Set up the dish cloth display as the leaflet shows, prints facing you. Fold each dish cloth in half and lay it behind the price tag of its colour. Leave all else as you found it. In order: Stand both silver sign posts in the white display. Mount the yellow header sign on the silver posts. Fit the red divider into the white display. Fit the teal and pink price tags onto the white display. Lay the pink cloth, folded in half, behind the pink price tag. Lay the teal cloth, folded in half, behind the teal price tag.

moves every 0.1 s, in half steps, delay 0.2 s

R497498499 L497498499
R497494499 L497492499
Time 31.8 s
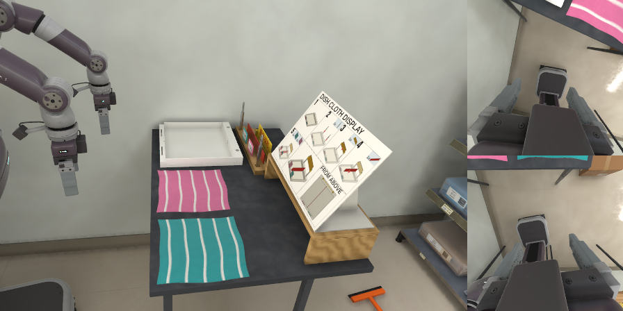C531 R411632419501600500537499407094e353541403 L398644514499600500536500407094e341551498

R497480499e500482500 L499480498e500482500
R497464499e500464500 L499464498e500464500
R497452499e500456500 L497452499e500456500
R497448499e497458499 L497448499e497456499
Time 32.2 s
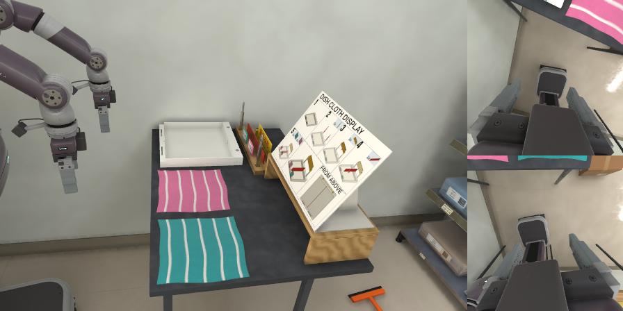C531 R411629419501600500537499407094e353540403 L398641514499600500537500407094e341549498

R498450501e497458499 L498452501e497458499
R498456501e500458500 L497458499e500460500
R499460498e503460501 L497460499e500458500
R499468498e506462501 L497468499e504462502
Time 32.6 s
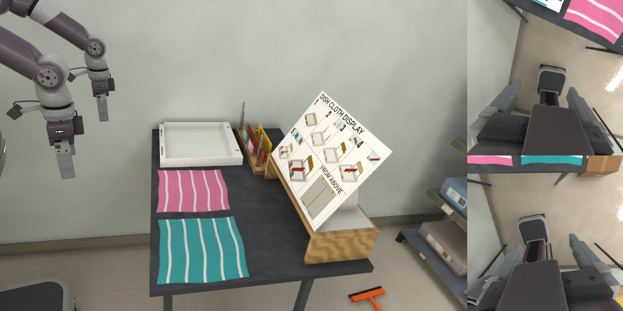C531 R411619419501600500537499407094e352530403 L398630514499600500537500407094e341539498

R497484499e506472501 L497482499e506474501
hold
L500498500
hold
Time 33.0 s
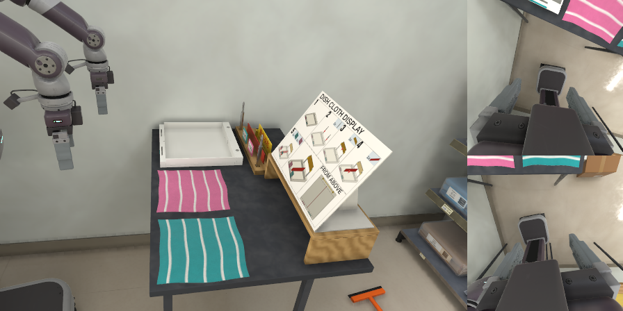C531 R411614419501600500537499407094e353522403 L398625514499600500537500407094e341532498

hold
hold
B503500500
B509501499
B517502498
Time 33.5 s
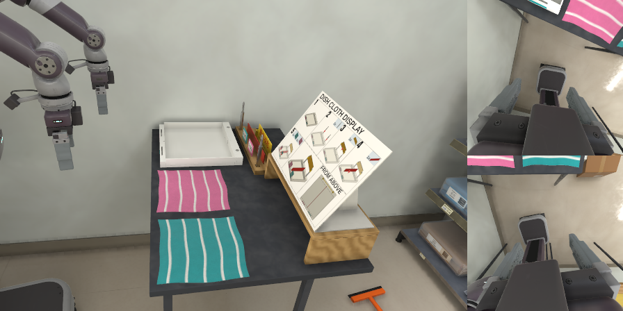C531 R411614419501600500537499407094e353522403 L398625514499600500537500407094e342532498

B524503498
B531504497
B538505496
B545506496
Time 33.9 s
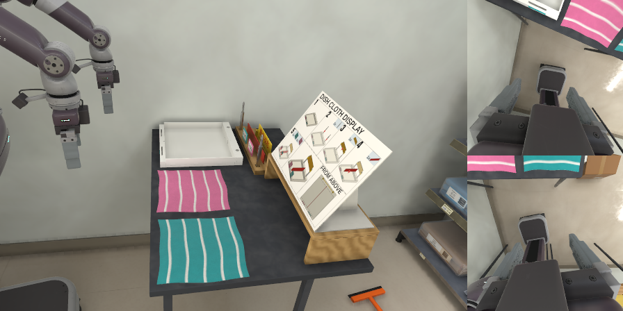C531 R418614422501600500536499407094e362522408 L405625518499600500536500407094e351532503

B550506496
B555507495
B559507494
B563508494
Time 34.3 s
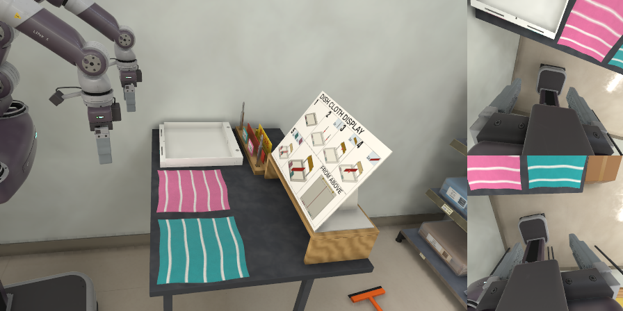C531 R436614431501600500535499406094e381522417 L424625526499600500535500406094e371532512

B565508494
B566508494
B567508494
B568509494
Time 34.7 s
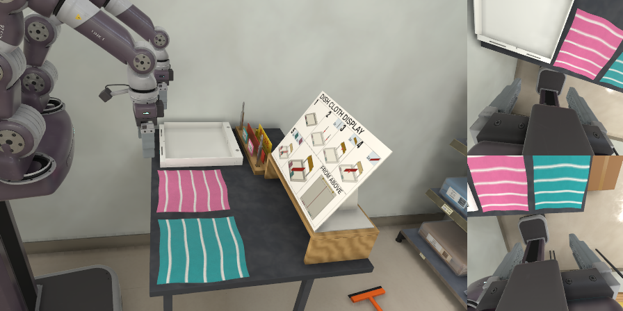C531 R461614442501600500533499406094e405522429 L451625538499600500533500406094e397532525

B567508494
B566508494
B563508494
B559508494
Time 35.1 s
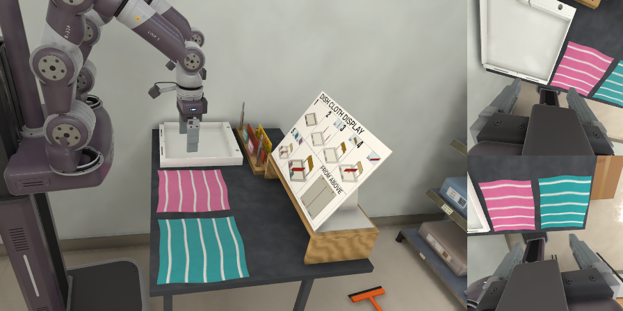C531 R484614452501600500532499405094e425522439 L475625548499600500532500405094e418532534

B555507495
B550506495
B544505496
B538505497
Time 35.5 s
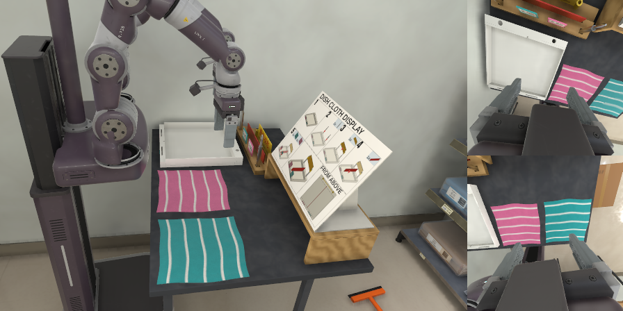C531 R507614461501600500530499405094e448522449 L501625558499600500530500405094e443532545

B532504497
B525503497
B518502498
B510501499
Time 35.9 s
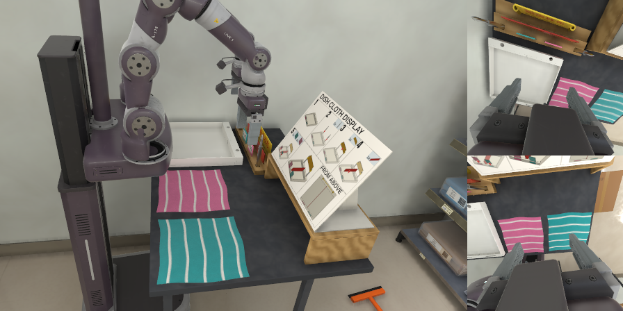C531 R523614467501600500529499404094e463522456 L517625564499600500529500404094e459531552

hold
hold
hold
hold
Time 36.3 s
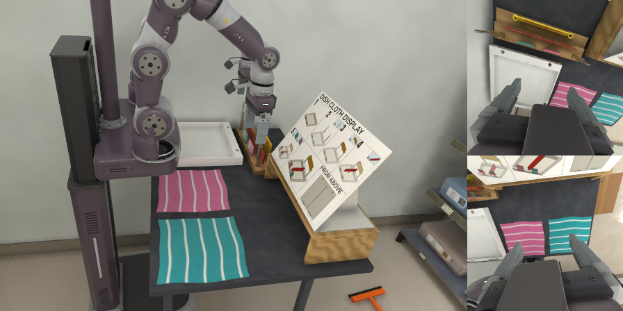C531 R528614469501600499529499404094e468522458 L522625565499600500528500404094e464531554

hold
hold
hold
hold
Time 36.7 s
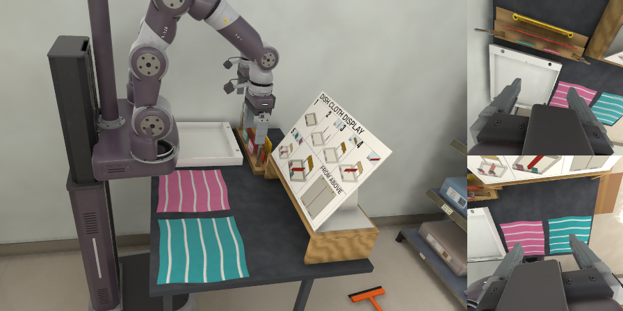C531 R527614469501600500529499404094e468522458 L522625565499600500528500404094e465532554

R492524536500502500460 L487518525500502500460
R489552573500502500460 L479540549500502500460
R488562590500502500464 L477548562500502500464
R488562590500504500500 L474548561500504500500
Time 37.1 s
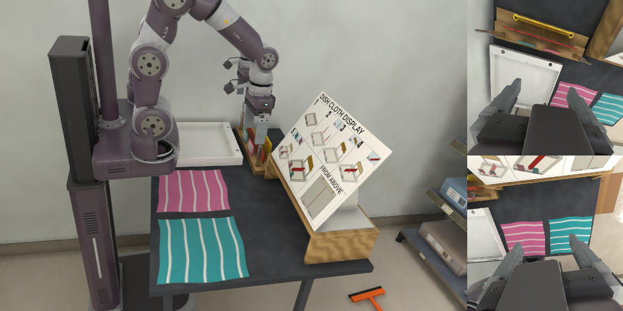C531 R527616472501600500528499404086e470523459 L521626567499600500528500404086e465532555

R487562588502504499500 L475548558502504499500
R486562587502504499500 L474546556502504499500
R485562585 L474546556
R486562587503504501500 L474548556502502499500
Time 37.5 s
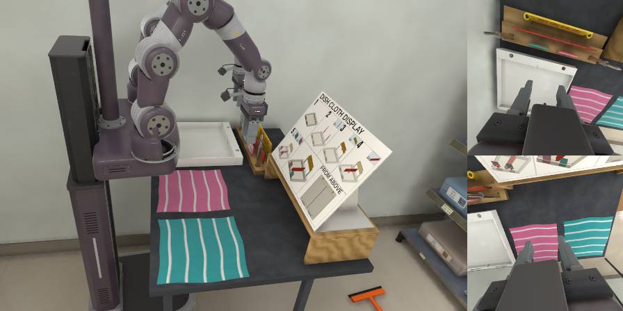C531 R525630491500600499526499403050e479527468 L517637580499600499526499403050e467535561

R487562588 L475546558502504499500
R489560587502502499500 L475544558
R488562586502504499500 L474546556502504499500
R486562587 L476546555
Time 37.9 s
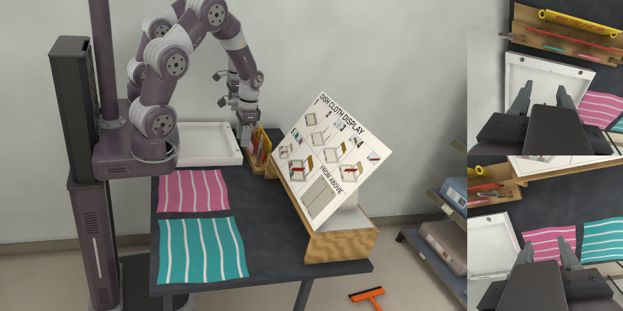C531 R523645513500600499523499403050e488537486 L511649594500600499523499403050e470542572

R488562586504504500500 L476546555503504501500
R489558580 L478542552
R493536549 L487524532
R496510517 L494506509
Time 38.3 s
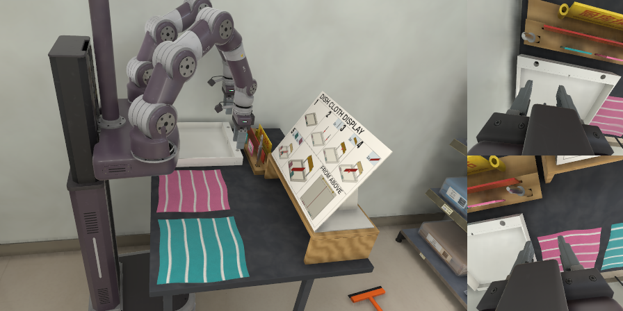C531 R520659532500600499520499402050e492549501 L506660607500600499520499402050e472549581

hold
hold
hold
hold
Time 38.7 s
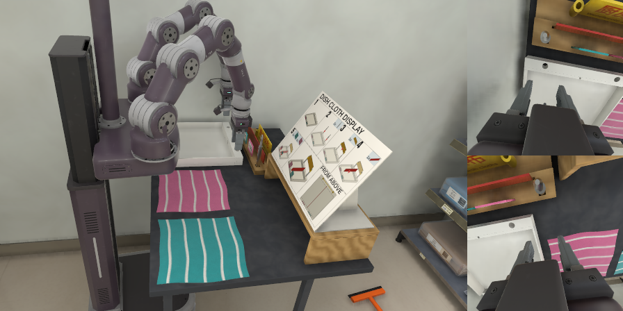C531 R520662536500600500520500402050e492551502 L505662610500600500520500402050e472550582

R534508502 L528510515
R568516502 L556522529
R576520504 L561526530
R564516505 L554520525
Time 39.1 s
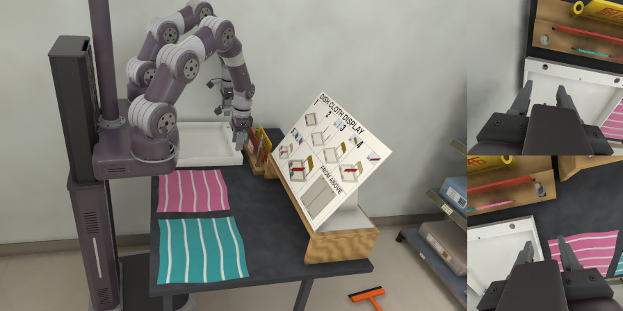C531 R522662537500600500520500402050e494552502 L507663611500600500520500402050e473552583

R549510502 L543512516
R542506502 L537506510
R538506504 L535506507
R534506505 L532504506
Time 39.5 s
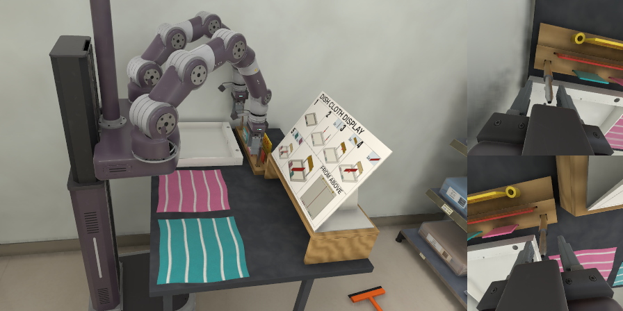C531 R538666538499600500520500402050e503561503 L520668617499600500520500402050e482563587

R521504503 L520502502
hold
hold
hold
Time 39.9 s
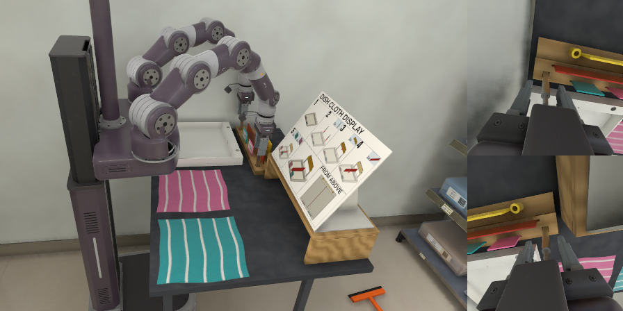C531 R544668539500600500520500402050e506565503 L526669619499600500520500402050e484566588

hold
hold
R501498497
R500496496 L498496497
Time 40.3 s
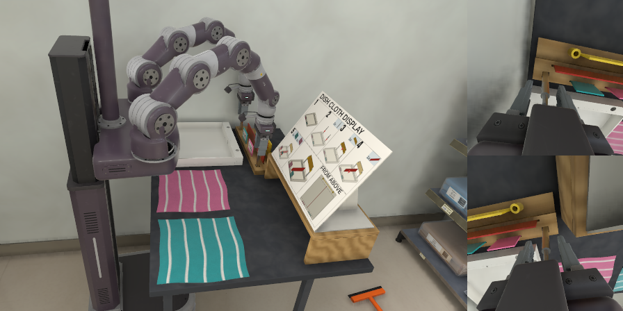C531 R544668539500600500520500402050e506565503 L526669619500600500520500402050e484566587

R498496497
hold
hold
hold
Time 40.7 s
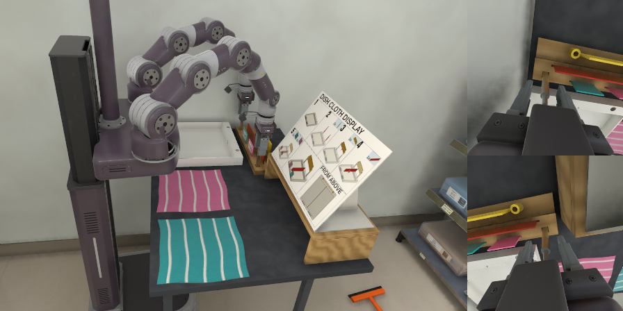C531 R544667539500600500520500402050e506564503 L526669619500600500520500402050e484566587

R499498498500500500460 L499498498500500500460
R499498498500500500460 L499498498500500500460
R498498497500500500460 L499496498500500500460
R498498497500500500485 L498496497500500500485
hold
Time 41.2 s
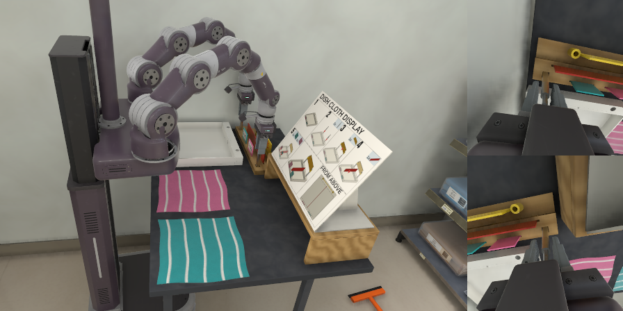C531 R544667539500600500520500402015e506564503 L526669619500600500520500402015e484566588

hold
R499484498 L499486498
R499456498 L499466498
R490440506 L498450497
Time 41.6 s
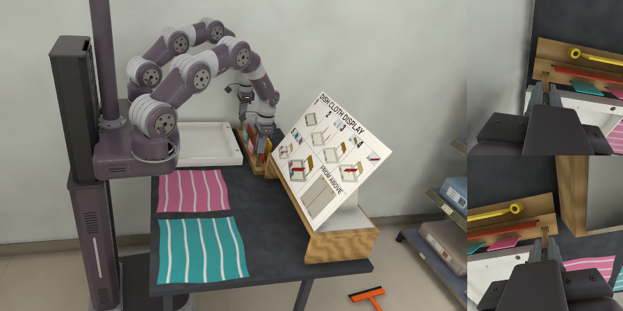C531 R544666539500600500520500402015e506564503 L526668619500600500520500402015e484565587

R471444521 L494446494
R450460541 L479458489
R433482559 L455474481
R424498567 L435488472
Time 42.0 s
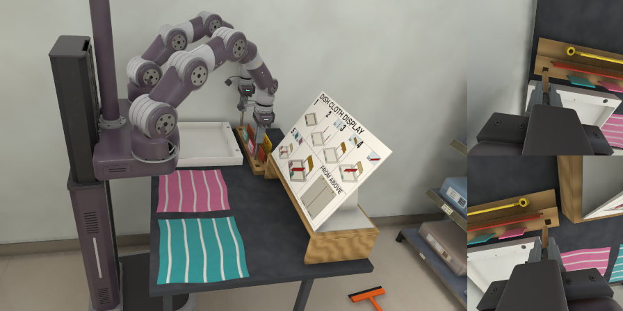C531 R538655544500600500520500402015e500557504 L524658618500600500520500402015e480558585

R419504570 L429494469500500500500
R437502554 L442498475
R470500524 L472500485
hold
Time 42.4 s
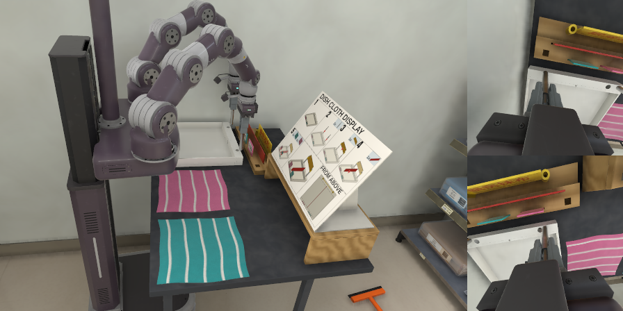C531 R523656558500600499520499402015e491559511 L511657613501600500520500402015e473549582

hold
hold
L497496499
hold
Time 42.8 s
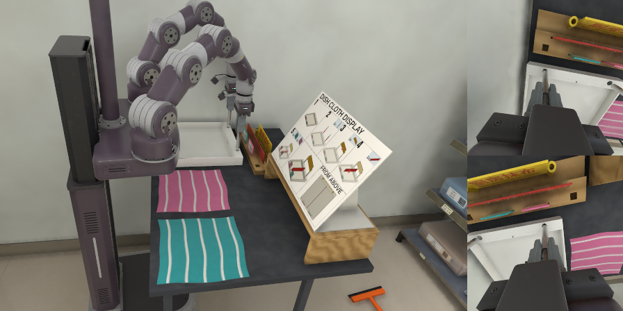C531 R522656559500600500520500402015e491559512 L510658612500600500520500402015e473549582

R496496498 L494494499
hold
hold
R498498497 L499498498
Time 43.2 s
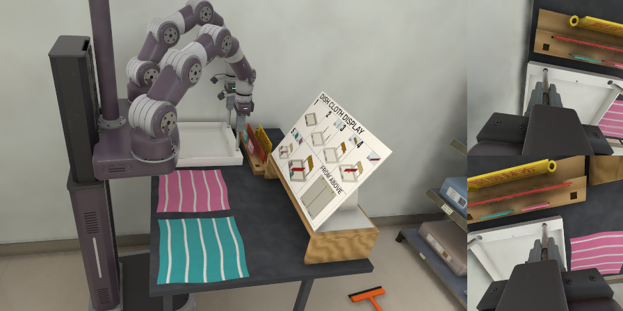C531 R522656559500600500520500402015e491559512 L510657612500600500520500402015e472549582

hold
L499498498
R500502500 L499502498
R502506499 L499506498501500497500
R502508499 L499508498
R500508500 L499508498
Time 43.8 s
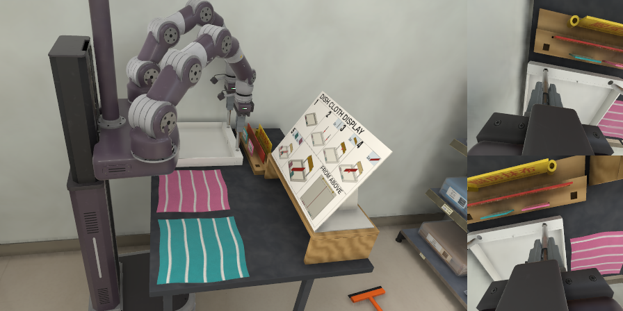C531 R522657559500600500520500402015e491559512 L510658612501600500520500402015e472550582

R499508498 L499508498
R499508498 L499508498
R498510497 L498508497
R498510497 L498508497
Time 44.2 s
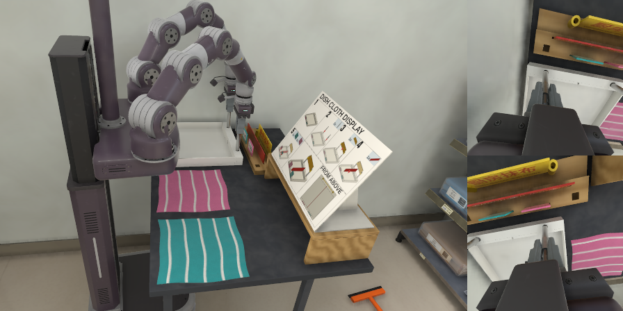C531 R522659560500600500520500402015e492560513 L510660613501600500520500402015e473551583

R498508497 L498508497
R499508498 L499510498
R499508498 L499508498
R499508498 L499508498
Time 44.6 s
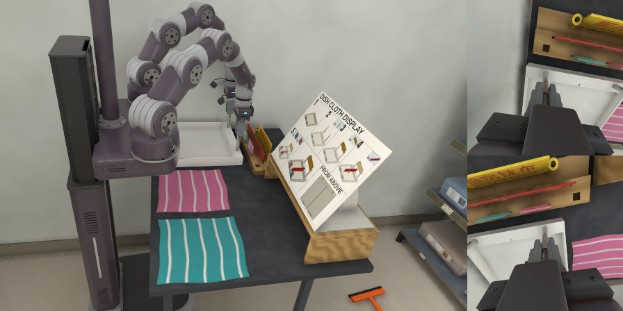C531 R522661560500600500520500402015e492562513 L510663612501600500520500402015e474553584

R498508497 L499508498
R498510497 L499508498
R499510498 L499508498
R499508498 L499508498
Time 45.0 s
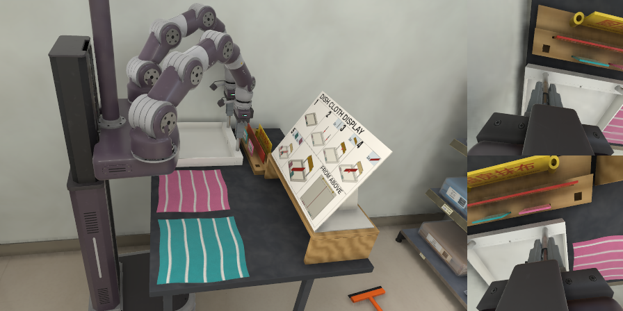C531 R522664560500600500520500402015e493564514 L510666612501600500520500402015e475554584

R499508498 L499508498
R498508497 L499508498
R498508497 L499508498
R498508497 L499506498
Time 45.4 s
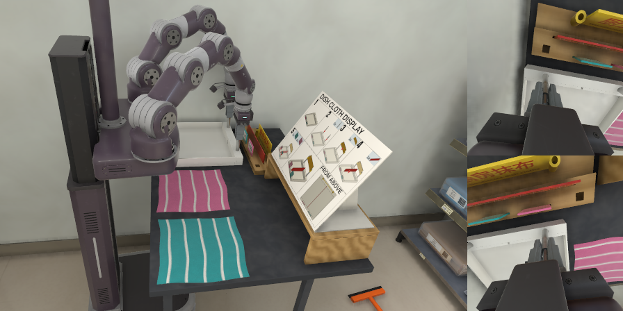C531 R522666560500600500520500402015e493565514 L510668612501600500520500402015e475555585

L498504497
R499504498
hold
hold
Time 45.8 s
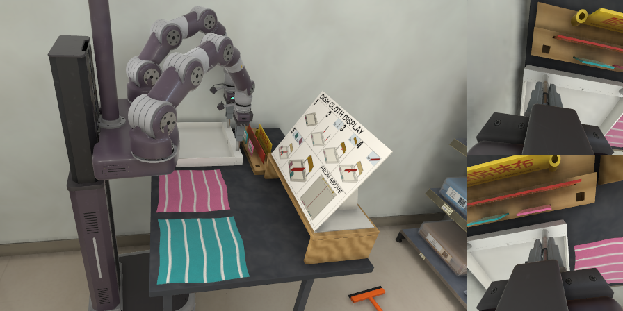C531 R522667560500600500520500402015e493566515 L510669612501600500520500402015e476556585

R499498498 L499498498
hold
L499498498
L499498498502500499500
L498496497500500500500
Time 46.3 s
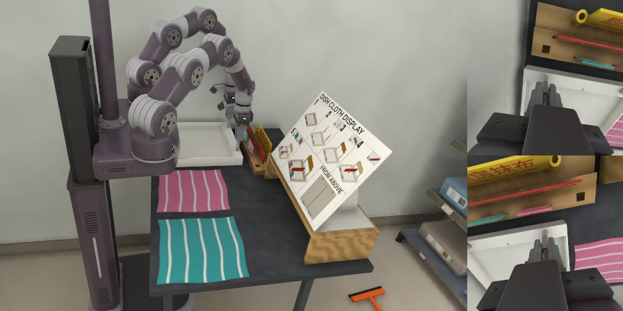C531 R522667560500600500520500402015e493566515 L510669612501600500520500402015e476556585

hold
L499498498
hold
hold
hold
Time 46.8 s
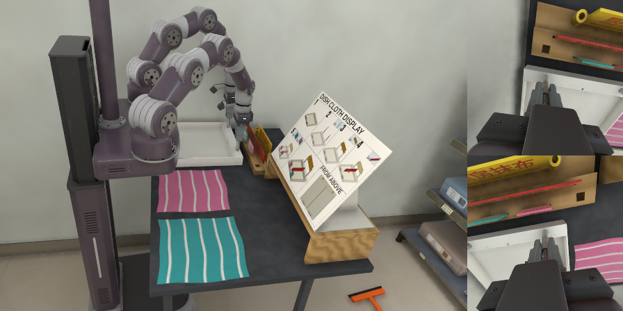C531 R522667560500600500520500402015e493566515 L510669612501600500520499402015e476556585

R499498498500500500515 L499498498500500500515
hold
hold
hold
R495492496502496499500 L503490498502496499500
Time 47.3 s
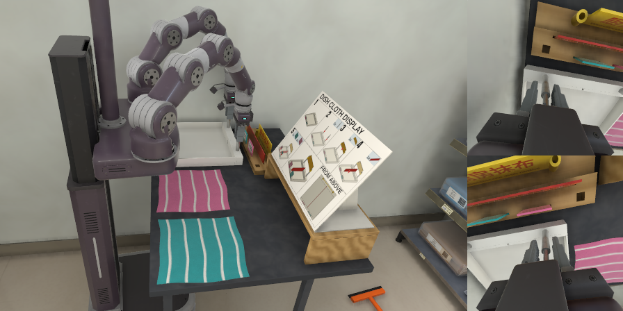C531 R522667560500600500520500402030e493566515 L510669613501600499520499402030e476556585

R486478492502488499500 L513476501502488499500
R475472490504478500500 L529468505500476500500
R464480487507462500500 L553478505500460500500
R462490484509448499500 L566490499500448500500
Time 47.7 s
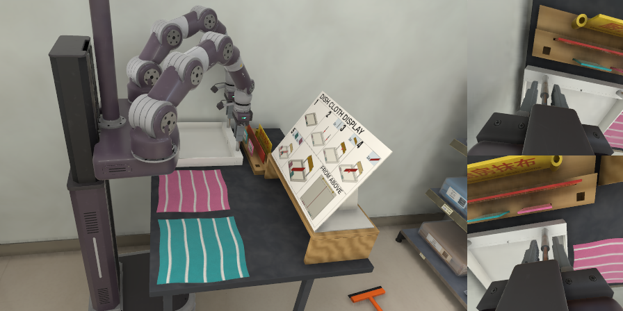C531 R521665559500600501524500403030e492564514 L511667613501600500524500403030e476555585

R466492476509444499500 L565494487500444500500
R471488469511446498500 L561492476499446498500
R478486462511446498500 L557490467499446498500
R486486459508446497500 L553490460499444498500
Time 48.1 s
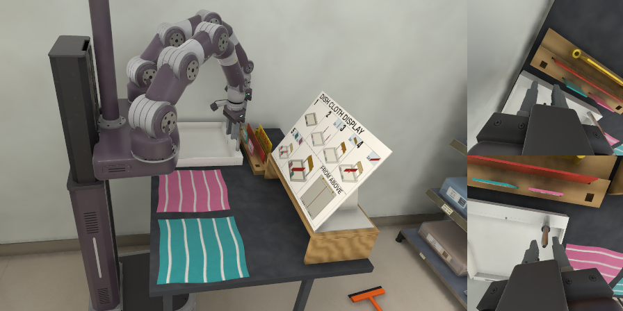C531 R513662556500600508560506420030e487554509 L526664612500600500561500421030e483560582

R492486458508446497500 L553490457499444498500
R497486457509446499500 L551492454499444498500
R503488456509444499500 L548492449500444500500
R509490454509444499500 L545492444500444500500
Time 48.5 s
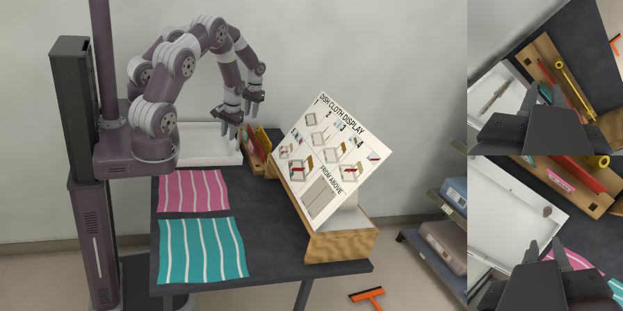C531 R510659547498599514587509452030e487548501 L538662604500600500588500452030e489563577

R516492457509444499500 L539494438499444498500
R521496458509444499500 L536496433499444498500
R524498459510444496500 L532498430499444498500
R523498465508452497500 L525498442499454498500
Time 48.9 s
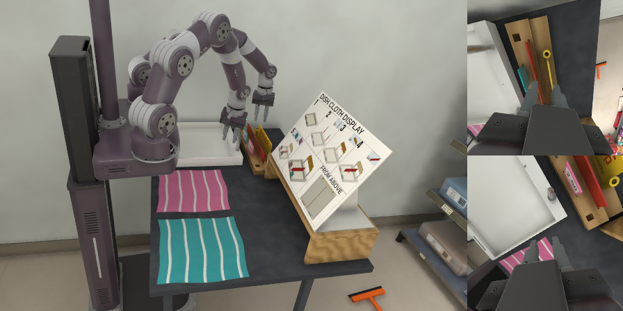C531 R513657538491598519599510492030e491547494 L548661591500600500600500493030e494565570

R512498481504474500500 L511496469499476498500
L501498490
R497498499499500498500
L498498501500500500500
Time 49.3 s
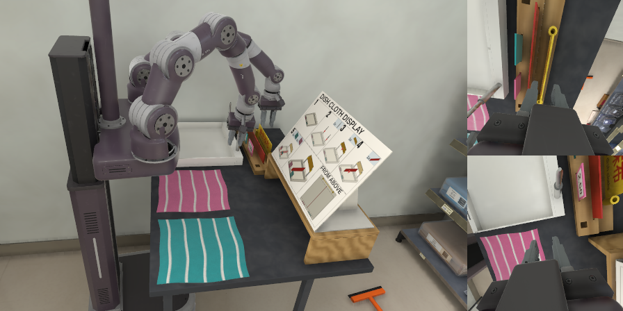C531 R517657532487597521598509520030e493547491 L552661582500600500598500520030e495566566

hold
R499500498
hold
hold
